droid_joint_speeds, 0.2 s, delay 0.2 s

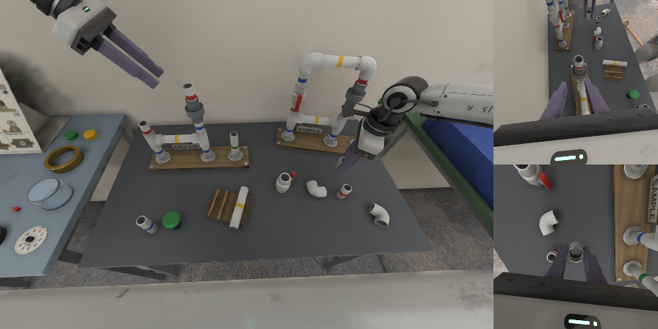R joints 96 58 -116 95 -86 66 -26, 477 -327 86, 3 6 -100, 88 -47 0, 33. L joints 104 37 -101 50 -43 87 -77, 600 211 323, 1 -62 -78, -100 -1 0, 41. Torso joints 362. Base. Head -2 54. Camera 143 -3 571, 58 -2 -81, -4 -100 0

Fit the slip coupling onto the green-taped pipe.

[0.04, -0.58, 0.05, -0.23, 0.15, 0.02, 0.52, 0.99, -0.01, 0.01, 0.00, 0.02, 0.00, -0.02, 0.00, 0.68, 0.010, 0.000, 0.000, 0.00, 0.00, 0.00]
